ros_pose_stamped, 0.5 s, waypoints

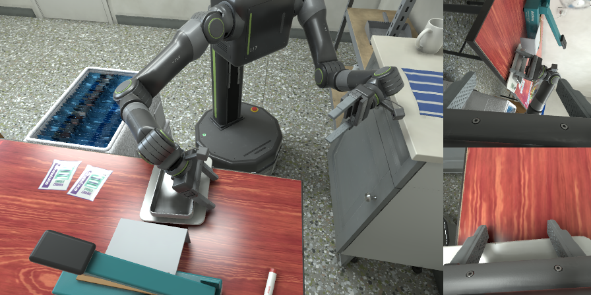R 526 -519 22, 38 44 -81, 77 -64 1, 80. L 611 -179 136, 0 -95 -31, 0 -31 95, 110. Camera 866 -721 665, -53 37 -76, 58 82 -1
right_pose: {position: {x: 0.5262, y: -0.5191, z: 0.0222}, orientation: {x: -0.863, y: -0.403, z: -0.277, w: 0.126}}
right_gripper: {position: 0.0803}
left_pose: {position: {x: 0.6110, y: -0.1789, z: 0.1364}, orientation: {x: 0.810, y: -0.001, z: 0.000, w: 0.587}}
left_gripper: {position: 0.1100}

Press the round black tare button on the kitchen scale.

right_pose: {position: {x: 0.4665, y: -0.5779, z: 0.0220}, orientation: {x: -0.864, y: -0.405, z: -0.273, w: 0.126}}
left_pose: {position: {x: 0.6110, y: -0.1793, z: 0.1364}, orientation: {x: 0.810, y: -0.001, z: 0.000, w: 0.587}}
